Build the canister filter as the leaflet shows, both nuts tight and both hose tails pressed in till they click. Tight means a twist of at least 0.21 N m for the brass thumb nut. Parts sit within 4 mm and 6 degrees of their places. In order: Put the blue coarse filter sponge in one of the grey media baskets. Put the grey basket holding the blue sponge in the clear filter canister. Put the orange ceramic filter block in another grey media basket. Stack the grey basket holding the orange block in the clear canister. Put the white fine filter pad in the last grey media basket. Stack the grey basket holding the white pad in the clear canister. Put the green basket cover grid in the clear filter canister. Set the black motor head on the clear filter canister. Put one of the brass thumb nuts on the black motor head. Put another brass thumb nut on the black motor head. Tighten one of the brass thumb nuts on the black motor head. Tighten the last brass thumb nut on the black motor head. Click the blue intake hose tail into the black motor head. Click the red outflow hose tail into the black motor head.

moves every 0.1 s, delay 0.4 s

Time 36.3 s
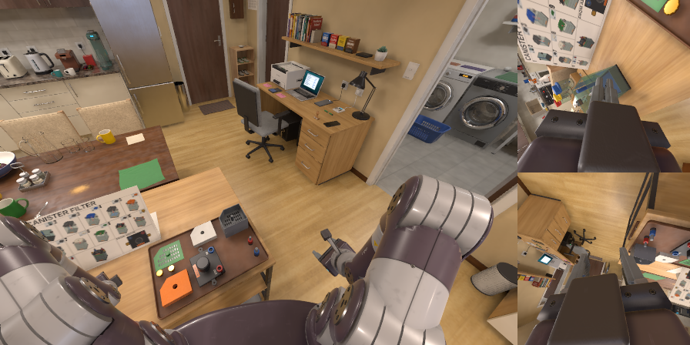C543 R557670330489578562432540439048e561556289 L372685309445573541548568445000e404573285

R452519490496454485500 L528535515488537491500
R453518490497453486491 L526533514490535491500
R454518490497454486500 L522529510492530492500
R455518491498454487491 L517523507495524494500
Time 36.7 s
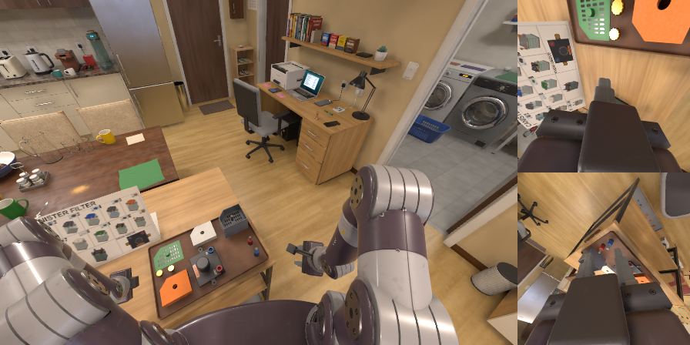C543 R534679326476589539503541409030e548558300 L385703318480588542513545412000e399583291

R455518490498455488500 L510517504498515496500
R455517490498456488494 L506512502499506498500
R456517491498457488500 L503505501
R460516492498461490500
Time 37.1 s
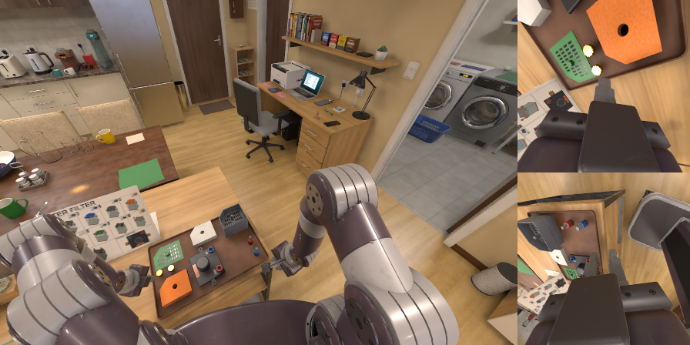C543 R515687322477596518567529432012e531563303 L394715323507594534477535409000e396592299

R475511495498475494500 L501499499
R491504498
hold
hold
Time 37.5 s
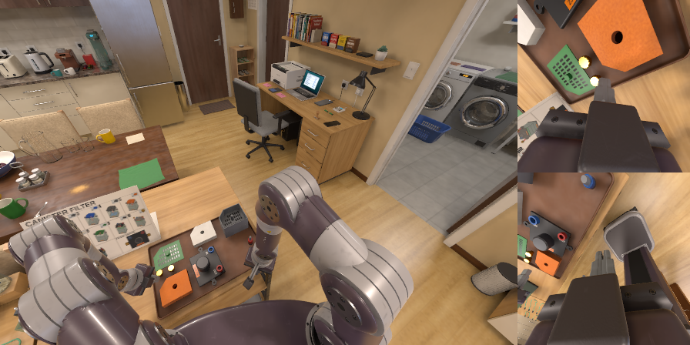C543 R498693320487599505596514478002e516567306 L396719324510594532473534410000e395596301

R501499499
hold
hold
hold
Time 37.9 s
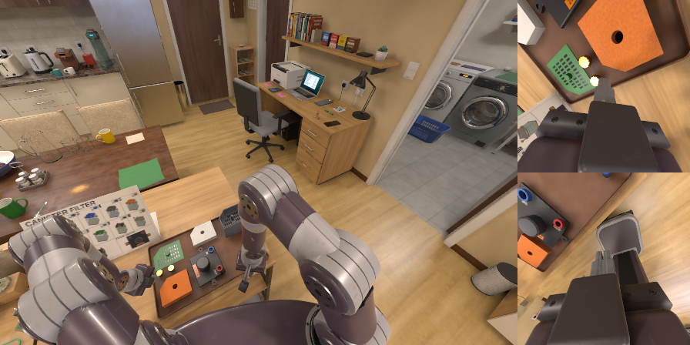C543 R494695319490599501599510492002e507569309 L396719324510594533473534410000e395596300

hold
hold
hold
R496501498500495499495e494502499
